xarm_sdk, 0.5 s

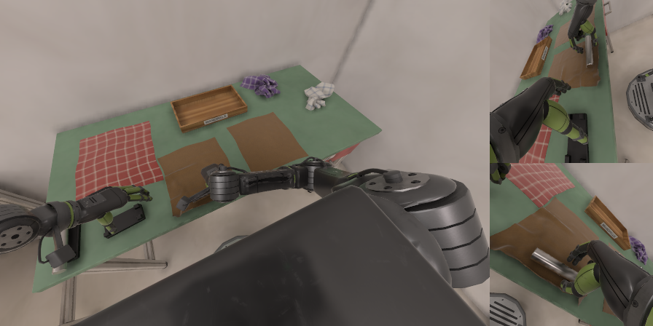R 348 -29 884, 0 -1 -100, 100 8 0, 42, tips 15 18 124, 24 75 125, 6 75 125, -10 40 66, -21 39 60. L 345 221 937, 0 0 -100, -51 86 0, 96, tips 15 13 123, 21 -106 124, 4 -106 125, -13 -107 121, -28 -104 102. Base. Head -25 58. Camera 84 -27 1428, 48 -23 -85, -42 -91 0
right.set_servo_cartesian([347.5, -28.7, 883.8, -179.9, 0.3, 94.6])
right.set_gripper_position(371)
right.move_thumb(15.2, 18.4, 124.3)
right.move_index(23.7, 75.2, 125.4)
right.move_middle(6.1, 75.4, 125.1)
right.move_ring(-9.7, 40.5, 66.1)
right.move_little(-21.2, 39.1, 59.6)
left.set_servo_cartesian([344.7, 221.3, 937.0, 179.8, -0.1, -149.5])
left.set_gripper_position(850)
left.move_thumb(15.0, 12.7, 122.8)
left.move_index(20.8, -105.6, 124.0)
left.move_middle(4.0, -106.5, 124.9)
left.move_ring(-12.6, -107.0, 121.3)
left.move_little(-27.8, -104.2, 102.3)
base.move(0.0, 0.0, 0.0)
head.move(-25.1, 58.0)

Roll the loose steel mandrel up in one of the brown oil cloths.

right.set_servo_cartesian([347.6, -28.3, 867.4, -179.9, 0.3, 94.6])
right.set_gripper_position(374)
right.move_thumb(15.2, 17.9, 124.5)
right.move_index(23.6, 75.4, 125.4)
right.move_middle(6.1, 75.6, 125.1)
right.move_ring(-9.8, 40.7, 66.1)
right.move_little(-20.6, 39.1, 59.8)
left.set_servo_cartesian([344.8, 221.3, 937.0, 179.8, -0.1, -149.5])
left.move_thumb(14.9, 12.4, 122.4)
left.move_index(20.7, -105.4, 124.1)
left.move_middle(3.9, -106.5, 124.7)
left.move_ring(-12.1, -106.8, 121.2)
left.move_little(-27.8, -104.2, 102.6)
base.move(-0.2, -0.2, 0.0)
head.move(-24.9, 58.0)
